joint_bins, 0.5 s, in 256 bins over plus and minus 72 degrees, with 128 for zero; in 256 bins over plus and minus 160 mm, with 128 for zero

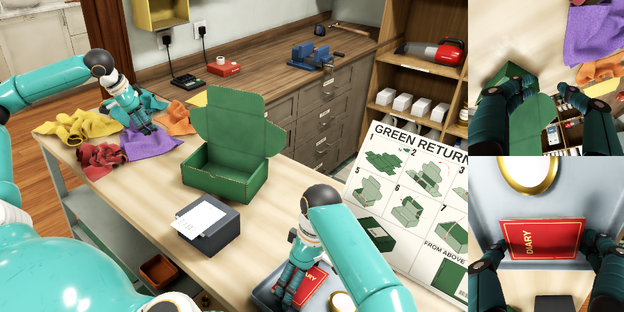R joints 136 112 -89 128 113 -88 -126, 392 -328 879, 1 11 -99, -99 16 0, 115, tips 0 -69 145, 12 68 145, -12 59 146. L joints 151 85 -88 102 104 -82 -82, 572 233 1033, 43 -14 -89, 63 75 18, 35, tips 0 27 145, 12 -25 146, -12 -25 146. Torso joints 299. Base. Camera -128 -489 1555, 71 44 -55, 51 -86 -2

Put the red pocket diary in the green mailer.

132 126 134 125 133 120 130 190 128 142 127 128 118 127 128 117 127 128 129 128 129 128 128 128 71 128 128 128 128 128 128 128 128 128 128 128 128 128
